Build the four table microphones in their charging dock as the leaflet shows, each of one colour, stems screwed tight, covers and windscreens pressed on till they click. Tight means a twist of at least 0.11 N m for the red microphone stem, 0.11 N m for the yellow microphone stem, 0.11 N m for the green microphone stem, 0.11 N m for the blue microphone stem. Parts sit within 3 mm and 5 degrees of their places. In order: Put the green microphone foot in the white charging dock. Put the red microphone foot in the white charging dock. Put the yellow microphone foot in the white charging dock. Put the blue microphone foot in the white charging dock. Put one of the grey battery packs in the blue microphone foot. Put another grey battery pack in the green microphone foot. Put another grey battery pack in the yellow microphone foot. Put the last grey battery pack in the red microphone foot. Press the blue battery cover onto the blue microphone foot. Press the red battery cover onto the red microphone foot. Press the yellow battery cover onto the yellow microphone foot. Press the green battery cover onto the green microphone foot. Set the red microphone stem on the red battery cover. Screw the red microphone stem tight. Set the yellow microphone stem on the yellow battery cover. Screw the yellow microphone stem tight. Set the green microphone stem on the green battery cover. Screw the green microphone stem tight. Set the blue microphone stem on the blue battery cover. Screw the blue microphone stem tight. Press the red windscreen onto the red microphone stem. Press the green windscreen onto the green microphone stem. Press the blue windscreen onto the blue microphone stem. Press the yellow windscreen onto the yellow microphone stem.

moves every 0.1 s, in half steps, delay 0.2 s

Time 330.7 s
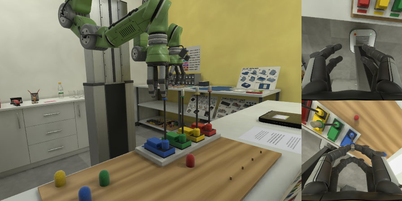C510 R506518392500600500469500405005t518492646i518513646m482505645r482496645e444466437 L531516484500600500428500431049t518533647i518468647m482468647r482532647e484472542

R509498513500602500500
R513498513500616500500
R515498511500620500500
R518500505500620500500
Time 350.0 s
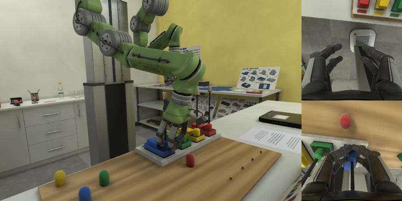C510 R513560387481596519429500430000t518496645i518505646m482518646r482484646e467475419 L531516483500600500428500431049t518533647i518468647m482468647r482532647e484472542

R494498498498528500500
R494498498498528500500
R494498498500528500500
R494498498500526500500
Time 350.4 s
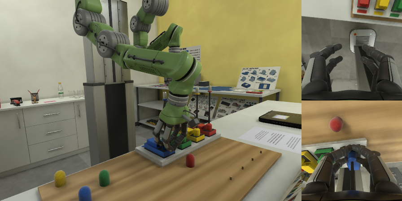C510 R513560386486597522414499448000t518496645i518505646m482518645r482484646e465476420 L531516483500600500428500431049t518533647i518468647m482468647r482532647e484472542

R494498500500526500500
R494498500500526500500
R498498502500498500500
hold
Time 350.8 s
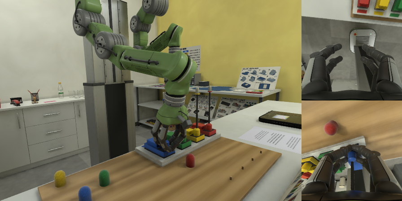C510 R512560386491597524406500465000t518496645i518505646m482518645r482484646e462477420 L531516483500600500428500431049t518533647i518468647m482468647r482532647e484472542

hold
hold
hold
R498498500500510500500
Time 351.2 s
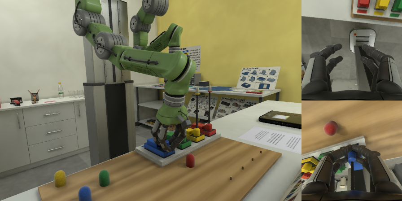C510 R512560386490597524408500462000t518496645i518505646m482518645r482484646e463477420 L531516483500600500428500431049t518533647i518468647m482468647r482532647e484472542

R496498498500518500500
R494498498500522500500
R496498500500522500500
R496498500500522500500
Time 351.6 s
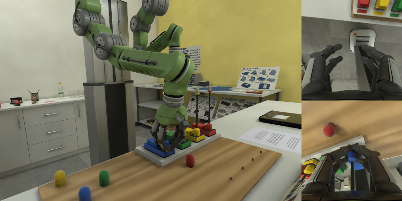C510 R512560386492597525404500471000t518496645i518505646m482518645r482483646e462477420 L531516483500600500428500431049t518533647i518468647m482468647r482532647e484472542

R496498500500520500500
R496498500500514500500
hold
Rr500532482
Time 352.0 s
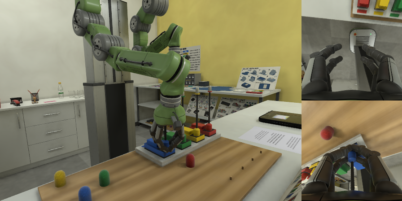C510 R511560386495597526401500484000t518496645i518505646m482518645r482483646e460478421 L531516483500600500428500431049t518533647i518468647m482468647r482532647e484472542

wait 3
Rt500518489i500472482m500471486r500529485
R500496500t500503496i500490492m500485494r500515493
R500494500t500484501i500513500m500502500r500497500
R500494500500502498500t500479501i500521501m500509501r500491500
R498492500t500481502m500509501r500490501
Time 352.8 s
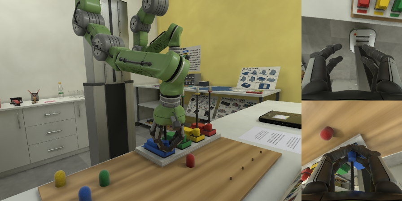C510 R511560386495597525401500484000t518492645i518506644m482519646r482482646e460478421 L531516483500600500428500431049t518533647i518468647m482468647r482532647e484472542

R498492502m500508501r500491501
R498476498m500503500r500496500
R500456496
R500430494i500501500m500499500r500501500
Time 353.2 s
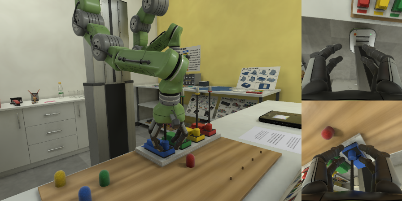C510 R511557385496597526401500484036t518474647i518525646m482528647r482473647e460477421 L531516483500600500428500431049t518533647i518468647m482468647r482532647e484472542

R500412494
R500394496
R500384500500500502500
R498386504490500499500
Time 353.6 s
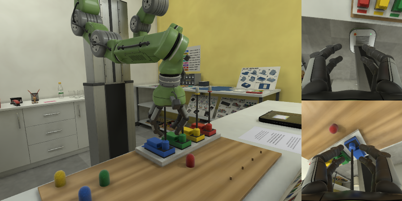C510 R511537384497597525401501485037t518473647i518526647m482527647r482473647e458473422 L531516483500600500428500431049t518533647i518468647m482468647r482532647e484472542

R497394508478500498500
R497408512468500496500
R497424512464500495500
R497454510476500498500
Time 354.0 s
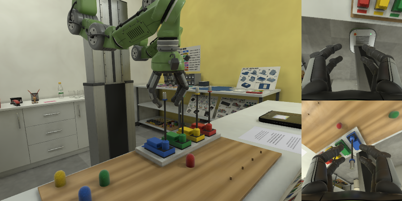C510 R511519384499599511401501485037t518473647i518526647m482527647r482474647e454467428 L531516483500600500428500431049t518533647i518468647m482468647r482532647e484472542

hold
hold
R500502498500498500500
hold
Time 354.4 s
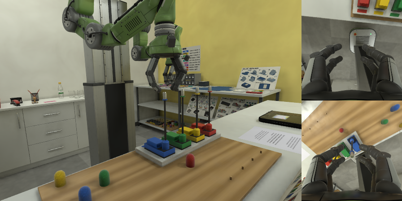C510 R511513386500600500401500485037t518473647i518526647m482527647r482474647e451466431 L531516484500600500428500431049t518533647i518468647m482468647r482532647e484472542

R498500500500500500500
R500498500t500497500i500503500m500503500r500497500 Le502512498
R503492492500496500500t500495500i500506500m500505500r500494500
R505490484500492500500t500495500m500505500
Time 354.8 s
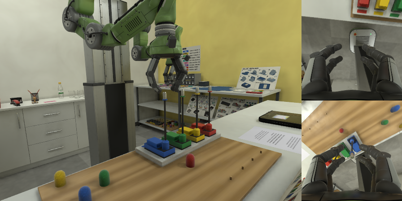C510 R511513385500600500401500484039t518472647i518527647m482528647r482473647e452466431 L531517483500600500428500431049t518533647i518468647m482468647r482532647e484472542

R510506473500488500500
R514534469500484500500r500499500
R518558469500480500500
R522576476498480500500
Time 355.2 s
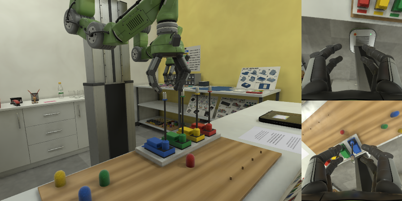C510 R513515380500600500403500476048t518468647i518532647m482532647r482468647e455466428 L531516484500600500428500431049t518533647i518468647m482468647r482532647e484473542

R525594486498478498500
R528602496498478498500
R528606506498478498500
R529604516498478498500
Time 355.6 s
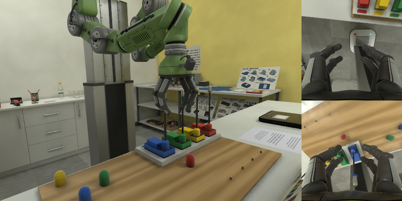C510 R518533377499600501408500462048t518468647i518532647m482532647r482468647e459472425 L531516483500600500428500431049t518533647i518468647m482468647r482532647e484473542

R528596524498480498500
R526582526498482498500
R518560523500486496500
R513540519500492496500
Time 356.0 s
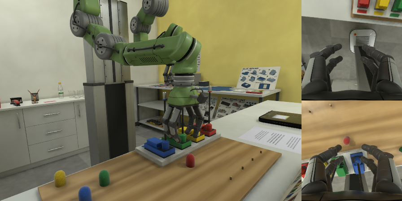C510 R525555381499600500415499448048t518468647i518532647m482532647r482468647e463477424 L531516483500600500428500431049t518533647i518468647m482468647r482532647e484473542

R505520510
R500506504498498498500
hold
hold
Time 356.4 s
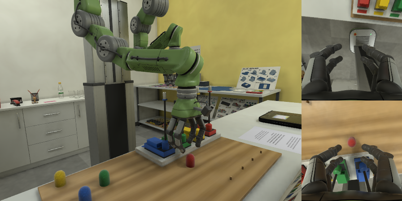C510 R526558382500600500416500446048t518468647i518532647m482532647r482468647e464479424 L531516483500600500428500431049t518533647i518468647m482468647r482532647e484473542

R500526502t500503500i500497500m500497500r500503500
R500550502t500505500i500495500m500495500r500505500
R498552502t500505500r500505500
R498534500t500505500i500495500m500495500r500505500
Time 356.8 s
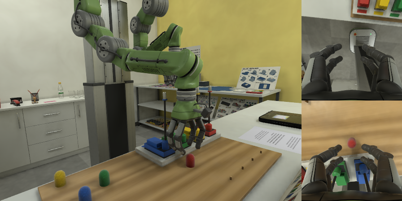C510 R526565383500600500416500445042t518471647i518529647m482529647r482471647e464480424 L531516483500600500428500431049t518533647i518468647m482468647r482532647e484473542

R498516502t500505500i500495500m500495500r500505500
R498506502t500505500i500495500m500495500r500505500
Rt500505500i500495500m500495500r500505500
Rt500505500i500495500m500495500r500505500
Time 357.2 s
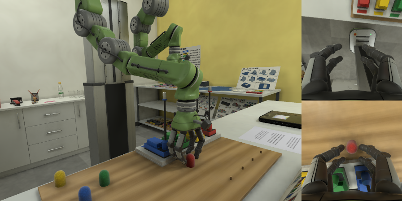C510 R526568383500600500416500445030t518477647i518524647m482523647r482477647e465481423 L531516483500600500428500431049t518533647i518468647m482468647r482532647e484473542

R500500500t500505500i500495500m500495500r500505500
Rt500505500i500495500m500495500r500505500
Rt500500499i500500499m500495500r500505500
Rt500499500m500495500r500505500
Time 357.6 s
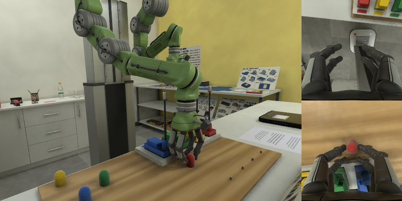C510 R526568382500600500416500445023t518481647i518521647m482518647r482482647e465481423 L531516483500600500428500431049t518533647i518468647m482468647r482532647e484473542

Rm500495500r500505500
Rm500495500r500505500
Ri500501501m500495500r500505500
Rm500495500r500505500
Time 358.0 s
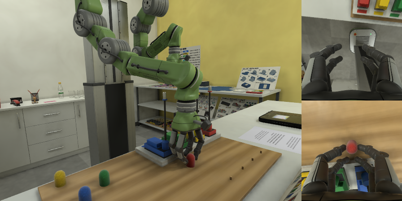C510 R526569382500600500416500445025t518480647i518521646m482512647r482488647e465481423 L531516483500600500428500431049t518533647i518468647m482468647r482532647e484473542

Rm500495500r500505500
Rm500495500r500506500
Rt500503499i500497499m500498499r500502499
Rt500510496i500486495m500489494r500511494
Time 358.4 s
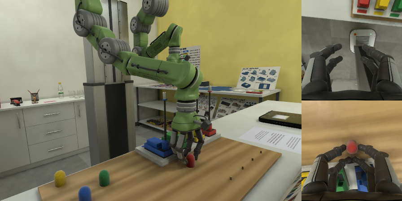C510 R526569382500600500416500445025t518481647i518522647m482507647r482493647e465481423 L531516483500600500428500431049t518533647i518468647m482468647r482532647e484473542

Rt500503500i500497500m500497500r500503500
Rt500504498i500494498m500493497r500507497
R498490502t500511496i500484494m500484492r500516492
R498472502t500518492i500474489m500475485r500526485
R498446500i500474489m500475485r500525485
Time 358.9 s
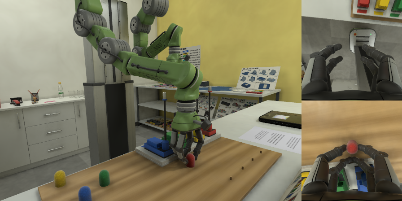C510 R526568383500600500416500445021t518483646i518520646m482506646r482494646e465481423 L531516483500600500428500431049t518533647i518468647m482468647r482532647e484473542

R498424500r500525485
R508406507
R525394520
R545386538
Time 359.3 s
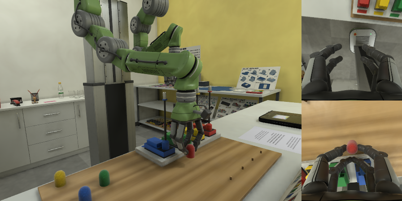C510 R527554383501600500416501445020t518483646i518519646m482505646r482495646e463478425 L531516483500600500428500431049t518533647i518468647m482468647r482532647e484473542

R562384553
R571384570
R576382584
R573388596
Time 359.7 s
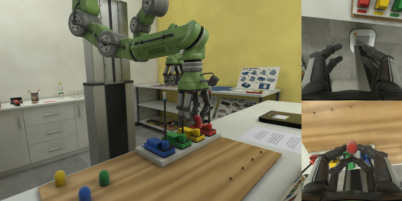C510 R538531392501600499416500445020t518483646i518519646m482505646r482495646e468471426 L531516483500600500428500431049t518533647i518468647m482468647r482532647e485473542

R566400603
R556420607
R546444612
R534466609
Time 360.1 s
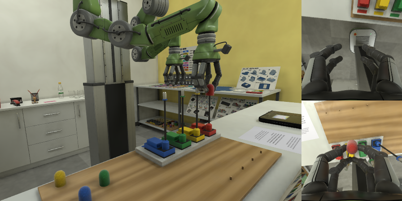C510 R551512410501600499416500445020t518483646i518519646m482505646r482495646e478462431 L531516483500600500428500431049t518533647i518468647m482468647r482532647e485473542

R525484600502500500500
R514502581
R506516559
R501518534
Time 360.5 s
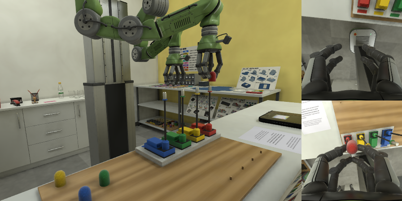C510 R558506431500600499416500445020t518483646i518519646m482505646r482495646e483460437 L531516484500600500428500431049t518533647i518468647m482468647r482532647e485473542

R499510516
hold
hold
hold
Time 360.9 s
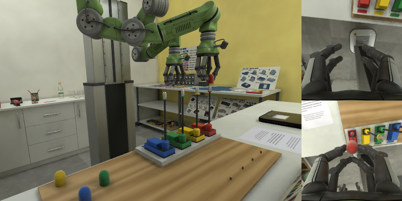C510 R559509438500600500416500446020t518483646i518519646m482505646r482495646e483462439 L531516484500600500428500431049t518533647i518468647m482468647r482532647e484473542

hold
R496502498
R496506498
R496508498
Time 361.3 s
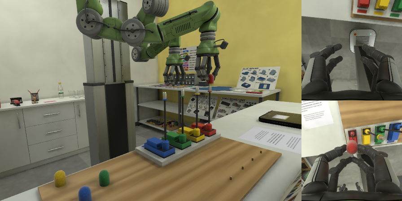C510 R559509437500600500416500445020t518483646i518519646m482505646r482495646e483462439 L531516484500600500428500431049t518533647i518468647m482468647r482532647e484473542

R498508500
R498506500
R498508500
R498514500
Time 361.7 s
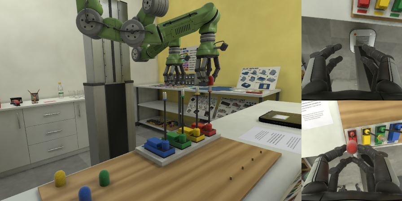C510 R559511437500600500416500446020t518483646i518519646m482505646r482495646e483463439 L531516484500600500428500431049t518533647i518468647m482468647r482532647e484473542

R498520500
R498522500
R498520500
R496518500
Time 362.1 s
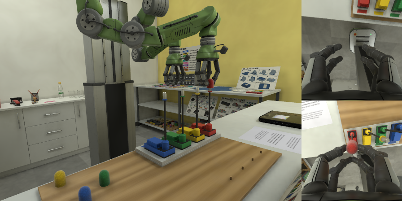C510 R559515437500600500416500446020t518483646i518519646m482505646r482495646e483464439 L531516484500600500428500431049t518533647i518468647m482468647r482532647e484473542

R498514500
hold
R496506500
hold
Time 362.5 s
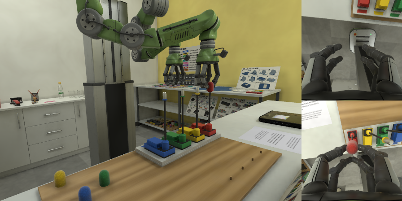C510 R559517437501600500416500446020t518484646i518519646m482505646r482495646e483466439 L531516484500600500428500431049t518533647i518468647m482468647r482532647e484473542

hold
Rt500513495i500481493m500481490r500519490
R498504500t500504498i500493498m500493497r500507497
Rt500499500i500501500m500501500r500499500
R498502500t500499500i500501500m500501500r500499500
R498500500t500498500i500501500m500502500r500498500
R498492500t500497500i500501500m500502500
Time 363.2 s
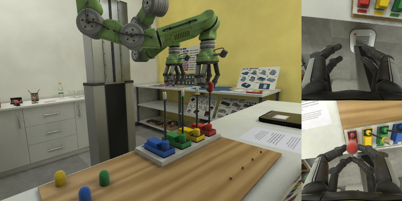C510 R559517437501600500416500446023t518483646i518521646m482507646r482494647e482466439 L531516484500600500428500431049t518533647i518468647m482468647r482532647e484473542

R496470500t500494500i500505500m500507500r500493500
R494446498t500489501i500512500m500518500r500482500
R489438481500506500500t500486501i500517500m500522500r500477500
R479446458500512500500t500490500i500511500m500518500r500481500
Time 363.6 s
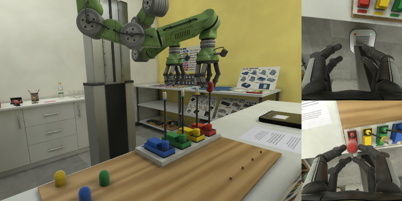C510 R559513437500600500416500445031t518478646i518525646m482511646r482490646e482463439 L531516484500600500428500431049t518533647i518468647m482468647r482532647e484473542

R465466431500518500500t500497500i500503500
R452488412500522502500i500497500
R441498399500526502500i500495500
R432500393500530502500
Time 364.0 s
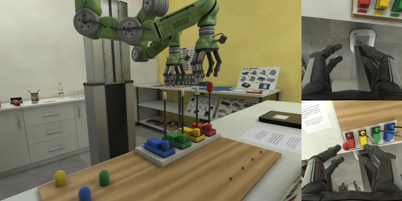C510 R552504425501600500410501456052t518468646i518536646m482531646r482469647e478461435 L531516484500600500428500431049t518533647i518468647m482468647r482532647e484473542

R426500394500532502500
R421500398500532502500
R417500403498532502500
R411504409498532502500
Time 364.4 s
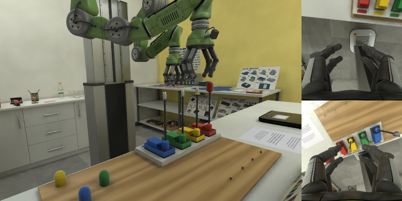C510 R538504403501600501403501476048t518468647i518532646m482532646r482468647e468462429 L531516483500600500428500431049t518533647i518468647m482468647r482532647e484473542

R408516417498532502500
R404534421500532502500
R399556426500532502500
R395574430498532502500
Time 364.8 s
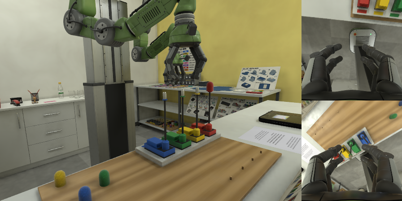C510 R519507386501600501400501499048t518468647i518532646m482532646r482468647e458465428 L531516483500600500428500431049t518533647i518468647m482468647r482532647e484473542

R391588436498532502500
R386598441498532502500
R382602447498532500500e458536525
R381602453498530500500
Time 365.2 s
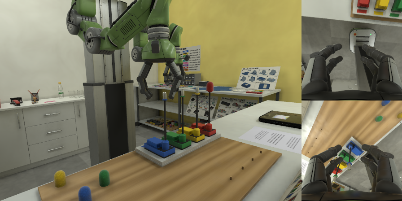C510 R500522374501600501402500519048t518468647i518532646m482532646r482468647e448474430 L531516483500600500428500431049t518533647i518468647m482468647r482532647e484473542

R388602463498528502500
R402600471498524502500
R425590480498518502500
R449578486498512502500
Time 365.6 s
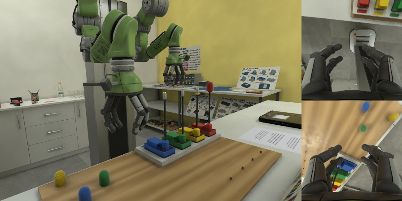C510 R477543365501600501408500539048t518468647i518532646m482532646r482468647e443480434 L531516483500600500428500431049t518533647i518468647m482468647r482532647e484473542

R474558494
R492538499498502500500
R500518502
hold
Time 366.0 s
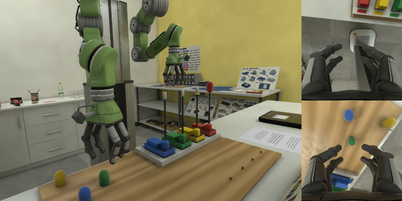C510 R468557363500600501411500545048t518468647i518532646m482532646r482468647e442483434 L531516483500600500428500431049t518533647i518468647m482468647r482532647e484473542

hold
hold
hold
R500526500t500503500i500498500m500497500r500503500
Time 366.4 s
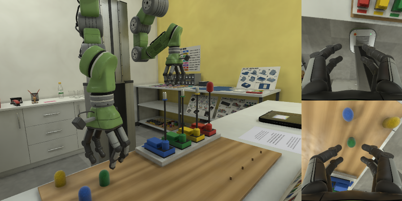C510 R468559363500600500411500545048t518468647i518532646m482532646r482468647e442483434 L531516483500600500428500431049t518533647i518468647m482468647r482532647e484473542

R502548500t500505500i500495500m500495500r500505500
R502550500t500505500
R500532498t500505500i500496500m500495500r500505500
R500518502t500505500i500496500m500495500r500505500
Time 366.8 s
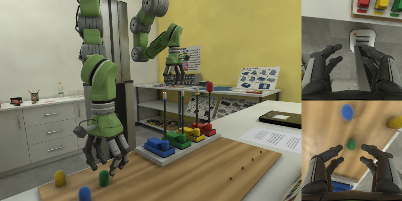C510 R468566363500600501411500545040t518472647i518529646m482528646r482472647e443485433 L531516483500600500428500431049t518533647i518468647m482468647r482532647e484473542

R500506502t500505500i500496500m500495500r500505500
R500502502t500505500i500496500m500495500r500505500
Rt500505500i500496500m500495500r500505500
Rt500505500i500496500m500495500r500505500
